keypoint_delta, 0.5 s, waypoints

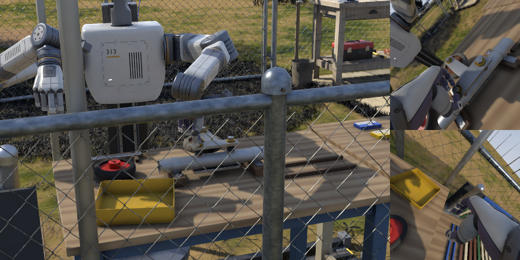R -378 429 1442, 0 100 0, 17 0 -99, 48, tips 15 15 124, 24 78 125, 6 79 125, -10 40 66, -21 39 60. L -7 549 1525, 0 100 0, -4 0 -100, 10, tips 17 -29 106, 18 -65 108, 6 -43 74, -10 -40 66, -21 -39 59. Base. Camera 651, -1 31 95, 100 2 0

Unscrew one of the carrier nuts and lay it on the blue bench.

R501500500498500504501500495t500500500i500500500m500500500r500500500l501500500 L501501500502499504501499495t500497500i500503500m500500499r500500500l500500500 B500501500
